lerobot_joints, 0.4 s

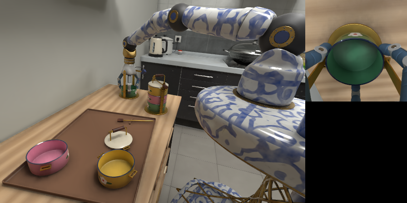R joints 0 77 2 42 -2 60 -83, 700 3 45, 1 0 -100, 10 100 0, 89, tips 0 -54 147, 44 25 146, -46 25 146. Torso joints 484. Camera -4 553 375, 61 -67 -42, -71 -70 8
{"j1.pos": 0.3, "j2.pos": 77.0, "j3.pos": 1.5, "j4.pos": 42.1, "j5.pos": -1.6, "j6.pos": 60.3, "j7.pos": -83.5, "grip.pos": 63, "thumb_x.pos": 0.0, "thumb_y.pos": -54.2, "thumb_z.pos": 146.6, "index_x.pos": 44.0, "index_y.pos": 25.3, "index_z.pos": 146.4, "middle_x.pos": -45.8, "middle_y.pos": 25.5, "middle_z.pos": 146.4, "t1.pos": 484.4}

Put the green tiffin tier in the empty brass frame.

{"j1.pos": 0.3, "j2.pos": 77.0, "j3.pos": 1.5, "j4.pos": 42.0, "j5.pos": -1.6, "j6.pos": 60.3, "j7.pos": -83.5, "grip.pos": 64, "thumb_x.pos": 0.0, "thumb_y.pos": -55.3, "thumb_z.pos": 146.6, "index_x.pos": 45.4, "index_y.pos": 26.5, "index_z.pos": 146.4, "middle_x.pos": -46.8, "middle_y.pos": 25.7, "middle_z.pos": 146.4, "t1.pos": 484.4}
